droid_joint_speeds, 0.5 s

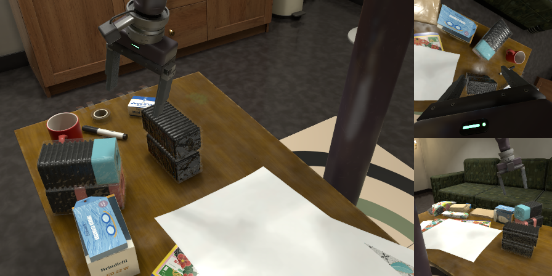R joints -4 75 17 103 68 -29 -118, 486 43 278, 24 -15 -96, 79 -54 28, 97. Camera 426 722 720, -9 -77 -64, -99 13 -2

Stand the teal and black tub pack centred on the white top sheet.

[0.18, 0.09, 0.09, -0.30, 0.21, 0.11, 0.22, 0.12]
